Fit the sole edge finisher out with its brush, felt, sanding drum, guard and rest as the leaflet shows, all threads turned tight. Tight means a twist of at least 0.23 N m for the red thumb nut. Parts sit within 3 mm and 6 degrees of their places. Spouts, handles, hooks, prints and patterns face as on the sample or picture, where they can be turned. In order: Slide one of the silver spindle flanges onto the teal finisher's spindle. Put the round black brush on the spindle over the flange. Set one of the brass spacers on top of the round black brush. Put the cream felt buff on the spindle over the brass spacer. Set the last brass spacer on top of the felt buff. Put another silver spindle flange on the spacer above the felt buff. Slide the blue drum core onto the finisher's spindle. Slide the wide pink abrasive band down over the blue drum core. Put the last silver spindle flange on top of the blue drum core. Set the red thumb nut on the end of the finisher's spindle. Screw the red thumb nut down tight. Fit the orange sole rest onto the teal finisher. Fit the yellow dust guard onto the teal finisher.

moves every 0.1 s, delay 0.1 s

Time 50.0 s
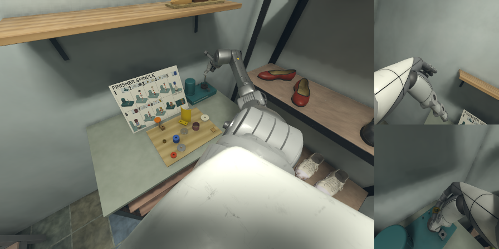C551 R536625472457588519543501591007t517534622i519567624m507549568r489546561e571597356 L393531279510543590595522479104t509510633i525388635m506387635r489387631e361570186 E447550

R501506503
Rt500504499
R500499498t499503500i500497499m500499501r500500501
Rt500502500m500499503r500499502
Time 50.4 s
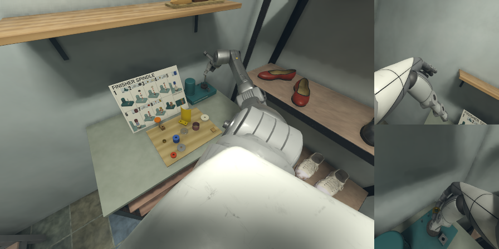C551 R536626474458588520544500590007t517534622i519567624m507549568r489546561e570596357 L393530279510543590595522479104t509510633i525388635m506387635r489387631e360570186 E447550

Rt500503499m500499504r500499503
Rt500503499r500499503
hold
R500497498
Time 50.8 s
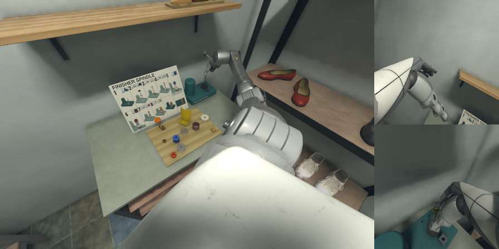C551 R536626474458588520544500590007t517534622i518567624m507548572r489545564e570596357 L393530279510543590595522479104t509510633i525388635m506387635r489387631e361570186 E447550

hold
Rt500503499m500500501
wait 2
R500502498
R501505498
